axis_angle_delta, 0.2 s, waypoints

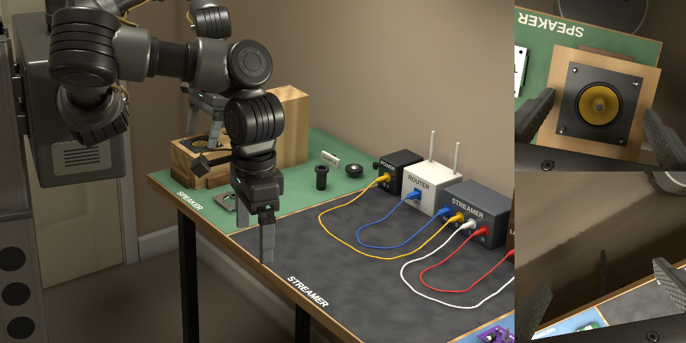R 260 -627 1072, 0 0 -100, 0 100 0, 110. L 378 141 914, -23 -7 -97, -27 96 0, 95. Camera -123 -1767 1782, 29 85 -44, 95 -32 0

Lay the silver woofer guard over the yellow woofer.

right position: 0.0 0.0 0.0
left position: 0.5 -1.5 2.7; rotation: 0.07 -0.15 0.99 4.6
